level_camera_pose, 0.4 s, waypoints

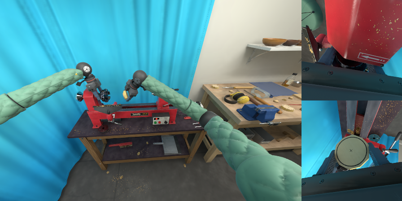R -181 419 627, -56 79 25, 30 47 -83, 75. L -383 432 639, 24 97 -4, -6 6 100, 66. Base. Head -5 36. Camera 719, 0 60 80, 100 0 0
R455605407444579525530547417075 L404608410524597496494506600066 B500500500 E500500

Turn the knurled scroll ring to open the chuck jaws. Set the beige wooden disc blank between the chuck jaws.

R430607411434569529505542410065 L404608410521587545495455589056 B500500499
